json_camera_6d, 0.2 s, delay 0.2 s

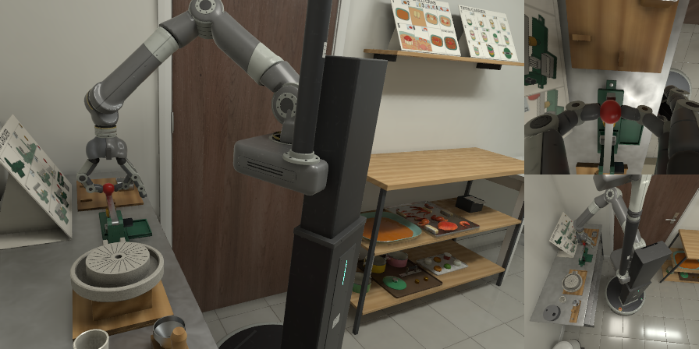R -469 51 1127, -8 94 32, 89 -7 44, 27, tips 0 -28 155, 30 96 176, 0 22 157, -30 95 176. Base. Camera 529, 8 -94 -32
{"arm": {"position": [-0.469, 0.051, 1.127], "rotation": [-0.442, -0.327, 0.836, 0.893, -0.074, 0.443], "gripper": 0.027, "thumb": [0.000, -0.028, 0.155], "index": [0.030, 0.096, 0.176], "middle": [0.000, 0.022, 0.157], "ring": [-0.030, 0.095, 0.176]}, "base": [0.000, 0.000, 0.000]}

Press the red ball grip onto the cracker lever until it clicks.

{"arm": {"position": [-0.467, 0.047, 1.126], "rotation": [-0.442, -0.325, 0.836, 0.894, -0.080, 0.442], "gripper": 0.012, "thumb": [0.000, -0.017, 0.153], "index": [0.030, 0.096, 0.176], "middle": [0.000, 0.003, 0.151], "ring": [-0.030, 0.095, 0.176]}, "base": [0.000, 0.000, 0.000]}
